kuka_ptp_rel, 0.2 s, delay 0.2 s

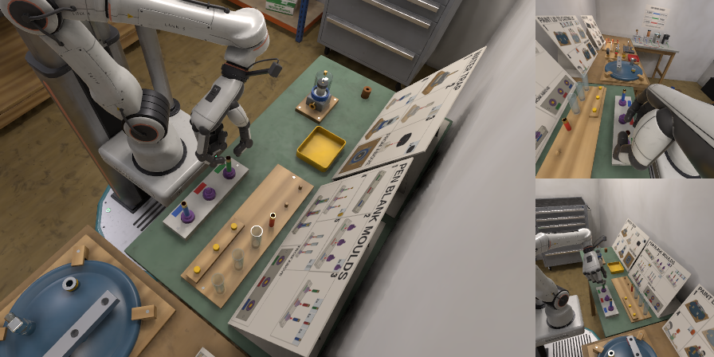R joints -40 -28 133 -79 121 119, 351 8 102, 41 -15 -90, -33 -94 0, 12, tips 24 43 154, 25 90 156, 9 62 105, -14 57 93, -30 55 84. Torso joints 297. Camera 674 -351 802, -27 45 -85, 81 58 6

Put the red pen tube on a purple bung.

PTP_REL {A1 5.78, A2 6.78, A3 -4.69, A4 1.78, A5 -5.78, A6 1.46}
GRIP(11.6)
